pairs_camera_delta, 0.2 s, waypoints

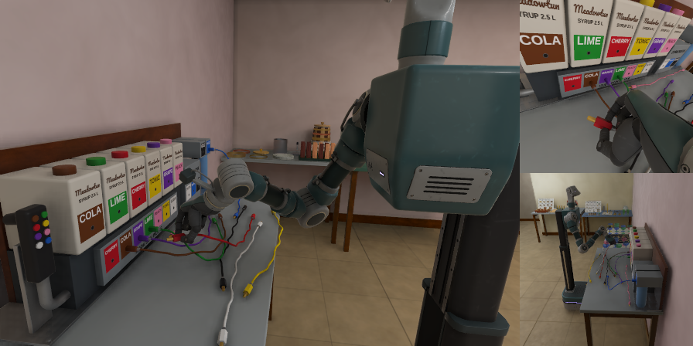R -195 168 700, -35 94 0, -58 -22 78, 4, tips 18 33 107, 18 58 108, 6 45 63, -10 43 56, -22 42 51. Base. Camera 1290, 3 -97 -23

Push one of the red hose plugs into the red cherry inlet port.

position x=-7 y=+3 z=+2 rotation rx=-0.2 ry=+2.9 rz=+0.7 grip=-4 thumb thumb_x=+2 thumb_y=+11 thumb_z=-6 index index_x=+2 index_y=-11 index_z=-5 middle middle_x=+0 middle_y=+0 middle_z=-1 ring ring_x=+0 ring_y=+0 ring_z=+0 little little_x=+1 little_y=+0 little_z=+0 | base forward=+0 left=+0 turn_left=+0.0
